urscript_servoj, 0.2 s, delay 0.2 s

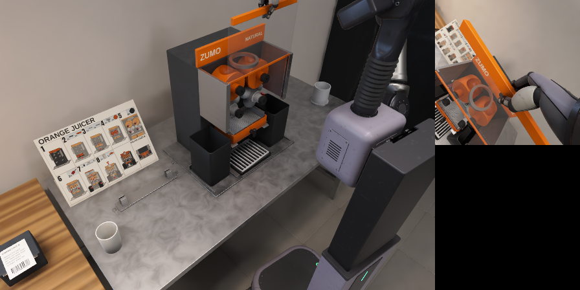R joints 150 25 76 79 117 77 -146, 468 8 1395, 9 3 -100, 93 36 9, 0, tips 13 35 104, 18 46 105, 5 44 105, -10 41 102. Torso joints 832. Base. Camera -321 689 1775, 63 -39 -68, -53 -85 0
servoj([2.6163, 0.4387, 1.3227, 1.3739, 2.0430, 1.3512, -2.5500])
rq_move(255)
set_thumb([0.013, 0.035, 0.104])
set_index([0.018, 0.046, 0.105])
set_middle([0.005, 0.044, 0.105])
set_ring([-0.010, 0.041, 0.102])
set_torso([0.832])
set_base([0.000, 0.000, 0.0000])

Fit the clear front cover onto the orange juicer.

servoj([2.6024, 0.4806, 1.3143, 1.4587, 2.0272, 1.3035, -2.5150])
set_thumb([0.012, 0.070, 0.081])
set_index([0.015, 0.019, 0.088])
set_middle([0.004, 0.034, 0.099])
set_ring([-0.009, 0.035, 0.099])
set_base([0.000, 0.000, 0.0001])
